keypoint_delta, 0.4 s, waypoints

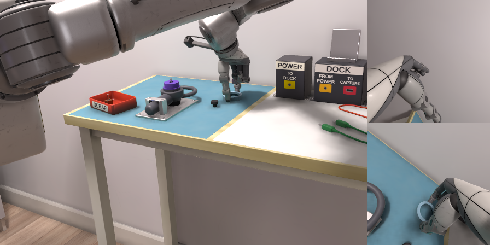R 112 369 1174, 0 100 0, 51 0 86, 32, tips 13 16 134, 16 82 135, 7 47 76, -11 43 68. L -459 78 1394, 99 -4 10, 9 -17 -98, 104, tips 9 10 133, 25 -112 135, 6 -113 135, -11 -113 131. Base. Camera 1185, -2 36 93, 100 7 0

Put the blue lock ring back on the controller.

R500495500507500511492500486t501518498i502482497m500500495r500501495 L500500500500500500500500500 B500500500
